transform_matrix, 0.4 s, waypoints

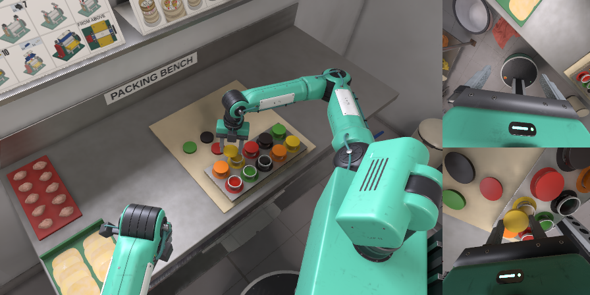R 460 -370 96, -3 13 -99, -97 -26 0, 54. L 482 134 262, 0 0 -100, 0 -100 0, 110. Base. Camera 261 348 1083, 19 -57 -80, -94 -35 3
right matrix: 0.259 -0.965 -0.033 0.460 -0.956 -0.261 0.134 -0.370 -0.138 -0.003 -0.990 0.096; gripper: 0.054
left matrix: 1.000 0.000 -0.002 0.482 0.000 -1.000 0.001 0.134 -0.002 -0.001 -1.000 0.262; gripper: 0.110
base: 0.000 0.000 0.000

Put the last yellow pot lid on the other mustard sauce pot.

right matrix: 0.259 -0.965 -0.040 0.437 -0.955 -0.262 0.137 -0.377 -0.143 0.003 -0.990 0.083; gripper: 0.046
left matrix: 1.000 0.000 -0.002 0.482 0.000 -1.000 0.001 0.134 -0.002 -0.001 -1.000 0.261
